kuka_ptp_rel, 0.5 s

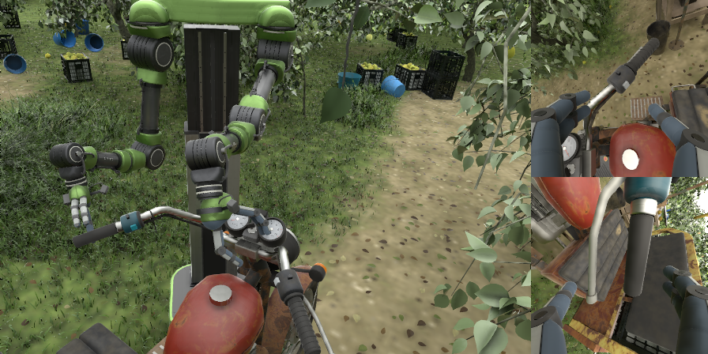R joints 38 4 114 -159 110 138, 531 -403 1100, 82 27 -51, 52 2 85, 120, tips 0 -69 146, 12 67 147, -12 68 147. L joints -24 62 42 -17 -73 134, 815 36 1240, 26 65 -72, 60 -69 -41, 80, tips 0 49 146, 12 -48 147, -12 -48 147. Torso joints 778. Camera 1512 -86 1818, -85 18 -49, 17 98 6

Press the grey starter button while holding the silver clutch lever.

R: PTP_REL {A1 1.43, A2 -1.52, A3 1.53, A4 0.79, A5 -0.11, A6 -1.16}
R: GRIP(120.3)
L: PTP_REL {A1 0.00, A2 -0.06, A3 0.15, A4 0.00, A5 -0.08, A6 -0.02}
